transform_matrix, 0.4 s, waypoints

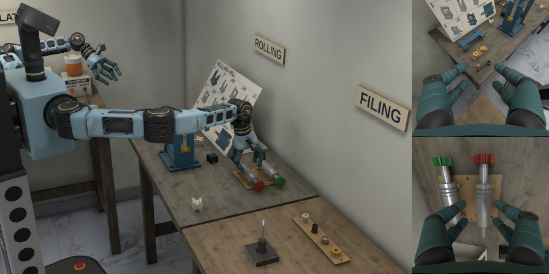R 610 -445 867, 20 -5 -98, -95 26 -20, 47, tips 19 -31 131, 19 32 131, -19 31 131, -19 -31 131. L 462 310 1010, 38 -66 -64, -87 -50 0, 47, tips 19 32 131, 19 -31 131, -19 -31 131, -19 31 131. Base. Camera -363 -1548 1681, 52 73 -44, 81 -58 0
right matrix: -0.261 -0.945 0.195 0.610 -0.965 0.256 -0.053 -0.445 0.001 -0.202 -0.979 0.867; gripper: 0.047; thumb: 0.019 -0.031 0.131; index: 0.019 0.032 0.131; middle: -0.019 0.031 0.131; ring: -0.019 -0.031 0.131
left matrix: 0.322 -0.866 0.382 0.462 -0.556 -0.499 -0.664 0.310 0.766 0.001 -0.643 1.010; gripper: 0.047; thumb: 0.019 0.032 0.131; index: 0.019 -0.031 0.131; middle: -0.019 -0.031 0.131; ring: -0.019 0.031 0.131
base: 0.000 0.000 0.000

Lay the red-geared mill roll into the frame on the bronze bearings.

right matrix: -0.253 -0.946 0.203 0.610 -0.967 0.248 -0.050 -0.444 -0.003 -0.209 -0.978 0.829; gripper: 0.046; index: 0.019 0.031 0.131
left matrix: 0.322 -0.866 0.382 0.462 -0.556 -0.499 -0.665 0.310 0.766 0.002 -0.642 1.010; index: 0.019 -0.032 0.131; middle: -0.019 -0.032 0.131; ring: -0.019 0.032 0.131
